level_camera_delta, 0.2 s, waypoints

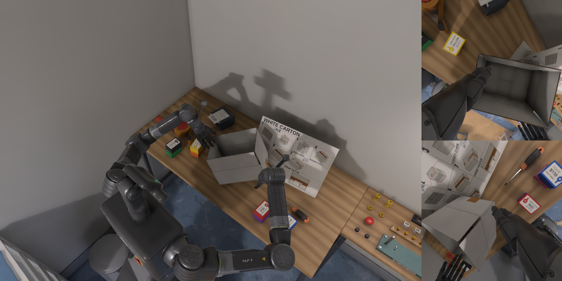R 156 1204 789, -61 33 72, 42 91 -6, 29, tips 56 104 74, 27 143 97, 4 153 102, -17 145 97, -40 123 85. L -7 1205 946, 73 33 -59, 8 -91 -41, 29, tips 55 -104 75, 27 -143 96, 6 -153 103, -19 -144 98, -39 -120 88. Base. Camera 2273, -3 78 62, 100 3 0

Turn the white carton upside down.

R500500500500500500501t500500500i500500500m500500500r500500500l500500500 L501501500500500500502m490495492r511510509l499499498 B500500500
